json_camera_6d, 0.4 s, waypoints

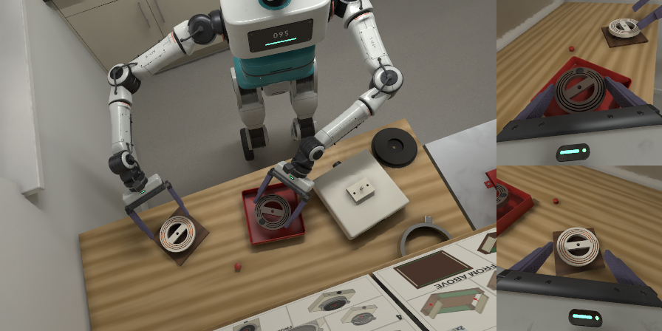R -270 195 1150, 45 79 42, -84 54 -11, 128. L 81 156 1146, -44 80 41, -76 -57 30, 123. Base. Camera 1181, -10 -36 -93
{"right": {"position": [-0.270, 0.195, 1.150], "rotation": [0.312, 0.299, -0.902, -0.836, 0.538, -0.111], "gripper": 0.128}, "left": {"position": [0.081, 0.156, 1.146], "rotation": [-0.477, 0.178, -0.861, -0.762, -0.572, 0.304], "gripper": 0.123}, "base": [0.000, 0.000, 0.000]}

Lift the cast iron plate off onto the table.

{"right": {"position": [-0.270, 0.195, 1.149], "rotation": [0.312, 0.296, -0.903, -0.835, 0.538, -0.113], "gripper": 0.128}, "left": {"position": [0.084, 0.164, 1.170], "rotation": [-0.477, 0.176, -0.861, -0.761, -0.572, 0.304], "gripper": 0.113}, "base": [-0.001, 0.000, 0.000]}
